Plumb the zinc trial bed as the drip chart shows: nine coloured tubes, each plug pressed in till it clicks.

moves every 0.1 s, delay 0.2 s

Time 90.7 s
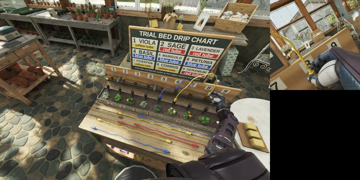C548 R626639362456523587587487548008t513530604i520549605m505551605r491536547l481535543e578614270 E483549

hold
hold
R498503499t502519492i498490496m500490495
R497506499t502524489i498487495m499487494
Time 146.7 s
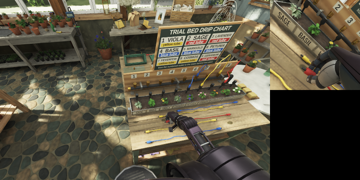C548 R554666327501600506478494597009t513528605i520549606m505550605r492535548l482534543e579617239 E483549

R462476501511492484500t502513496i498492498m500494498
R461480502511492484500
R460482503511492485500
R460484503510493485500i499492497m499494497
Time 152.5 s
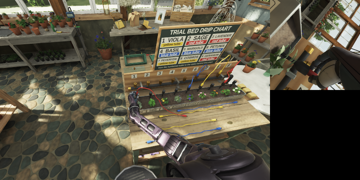C548 R503651372553509584416497554008t509529604i520550606m503551605r491536547l482535543e543625278 E483549

R501509499498500500500
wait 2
R501504499
R500501499t506520492i500487495m501490495
R500500499t502507498i500496499m501496499
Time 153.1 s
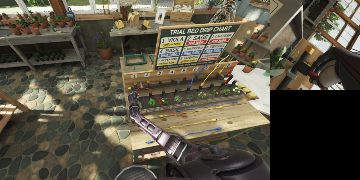C548 R502651372553510584416497553008t507530604i517550606m503551605r491536547l482535543e543625277 E483549

R500501499t499499500i499501500m500501500
Rt499497500i499503500m499503500
Rt499496500i499505500m499505500
hold
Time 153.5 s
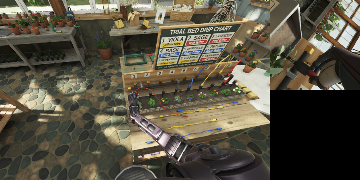C548 R502651371553511584416498553011t508528604i518551606m504552606r491536547l482535543e544625276 E483549

Rm500502500
Rt502498500i501501500m501499500r500499502l500500501
R498499498t504497500i502502499m501501499r500498505l501498504
R494497491t504497500i502501499r500500504l500499503
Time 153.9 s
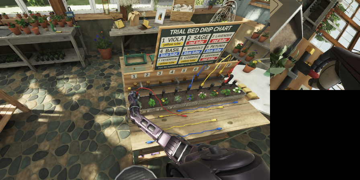C548 R503651371553511584416498554019t507524604i517556606m503556606r491536547l482535543e544625276 E483549

R491494482t503498500m501502500r500500502l500499504
R489489470501501502500i501500500r500500502
R491485461502502504500t502500500i501500500m501500500
R497482453503505507500r500500502l500500501
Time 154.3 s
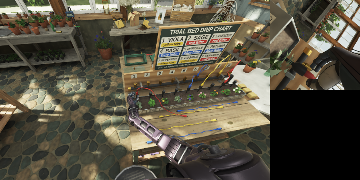C548 R500650366553511584416498554023t511521604i519557605m505557605r491535552l481534547e544626273 E483549

R506482451504507511500r500500502l501500501e511506464
R514485456505508515500
R519489464505509517500
R524493474504509518500r500500501l500500501
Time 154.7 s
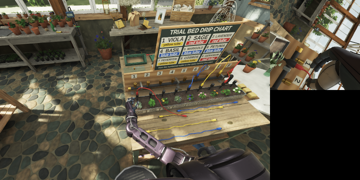C548 R501643349557515581420486559023t513521604i520557605m505557605r491534554l482533549e546629261 E483549

R527495481503509518500
R530497486502508519500l500499501
R532499490500508519500
R536500493498507519500
